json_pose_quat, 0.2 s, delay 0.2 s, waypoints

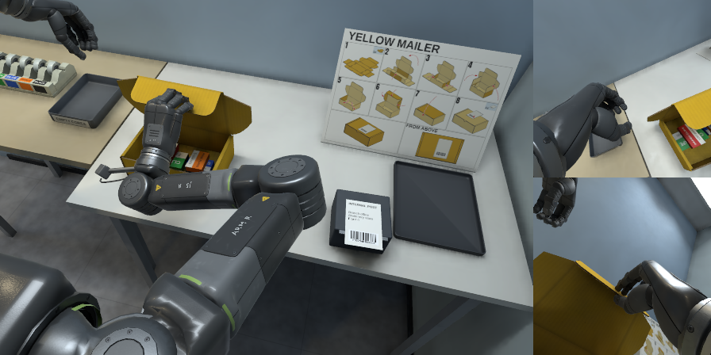R 556 -8 203, 96 0 -27, 27 9 96, 5, tips 16 37 124, 22 56 126, 4 56 125, -13 52 122, -27 50 109. L 613 222 264, 0 -34 -94, -100 0 0, 25, tips 15 -27 124, 21 -67 125, 4 -67 125, -12 -67 122, -28 -70 109. Base. Camera -1 -347 712, 62 14 -77, 25 -97 3
{"right": {"position": [0.556, -0.008, 0.203], "rotation": [0.444, 0.539, 0.588, 0.408], "gripper": 0.005, "thumb": [0.016, 0.037, 0.124], "index": [0.022, 0.056, 0.126], "middle": [0.004, 0.056, 0.125], "ring": [-0.013, 0.052, 0.122], "little": [-0.027, 0.050, 0.109]}, "left": {"position": [0.613, 0.222, 0.264], "rotation": [0.123, 0.696, -0.697, 0.121], "gripper": 0.025, "thumb": [0.015, -0.027, 0.124], "index": [0.021, -0.067, 0.125], "middle": [0.004, -0.067, 0.125], "ring": [-0.012, -0.067, 0.122], "little": [-0.028, -0.070, 0.109]}, "base": [0.000, 0.000, 0.000]}

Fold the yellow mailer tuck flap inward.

{"right": {"position": [0.556, -0.008, 0.213], "rotation": [0.407, 0.563, 0.617, 0.369], "gripper": 0.000, "thumb": [0.016, 0.052, 0.119], "index": [0.021, 0.044, 0.122], "middle": [0.004, 0.051, 0.123], "ring": [-0.012, 0.050, 0.122]}, "left": {"position": [0.614, 0.223, 0.263], "thumb": [0.015, -0.026, 0.125], "index": [0.020, -0.067, 0.125], "middle": [0.004, -0.066, 0.125], "ring": [-0.012, -0.068, 0.122], "little": [-0.028, -0.069, 0.109]}, "base": [0.001, -0.001, 0.000]}
